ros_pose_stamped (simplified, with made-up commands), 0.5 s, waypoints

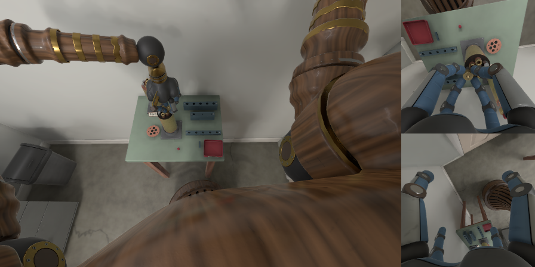R 108 -751 427, 0 0 -100, 0 100 0, 195, tips 0 -110 179, 109 0 179, 0 109 179, -109 0 179. L 532 -41 242, 0 0 -100, -27 96 0, 24, tips 0 22 179, 22 0 179, 0 -22 180, -23 0 180. Base. Camera 93 -26 828, 39 -16 -91, -37 -93 0
right_pose: {position: {x: 0.1080, y: -0.7511, z: 0.4271}, orientation: {x: 0.000, y: -1.000, z: -0.001, w: 0.001}}
right_gripper: {position: 0.1954}
right_thumb: {thumb_x: 0.0000, thumb_y: -0.1096, thumb_z: 0.1789}
right_index: {index_x: 0.1094, index_y: 0.0000, index_z: 0.1790}
right_middle: {middle_x: 0.0000, middle_y: 0.1094, middle_z: 0.1790}
right_ring: {ring_x: -0.1094, ring_y: 0.0000, ring_z: 0.1790}
left_pose: {position: {x: 0.5318, y: -0.0410, z: 0.2419}, orientation: {x: -0.135, y: 0.991, z: 0.000, w: 0.000}}
left_gripper: {position: 0.0245}
left_thumb: {thumb_x: 0.0000, thumb_y: 0.0219, thumb_z: 0.1793}
left_index: {index_x: 0.0223, index_y: -0.0003, index_z: 0.1792}
left_middle: {middle_x: 0.0002, middle_y: -0.0222, middle_z: 0.1796}
left_ring: {ring_x: -0.0228, ring_y: 0.0001, ring_z: 0.1796}
base: {forward: 0.0000, left: 0.0000, turn_left: 0.000}

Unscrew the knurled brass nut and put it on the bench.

right_pose: {position: {x: 0.1086, y: -0.7512, z: 0.4269}, orientation: {x: 0.000, y: -1.000, z: -0.001, w: 0.001}}
left_pose: {position: {x: 0.5318, y: -0.0406, z: 0.2423}, orientation: {x: -0.165, y: 0.986, z: 0.001, w: -0.001}}
left_gripper: {position: 0.0066}
left_thumb: {thumb_x: 0.0000, thumb_y: 0.0154, thumb_z: 0.1762}
left_index: {index_x: 0.0127, index_y: -0.0003, index_z: 0.1745}
left_middle: {middle_x: -0.0002, middle_y: -0.0111, middle_z: 0.1749}
left_ring: {ring_x: -0.0131, ring_y: 0.0000, ring_z: 0.1750}
base: {forward: 0.0001, left: 0.0003, turn_left: 0.000}
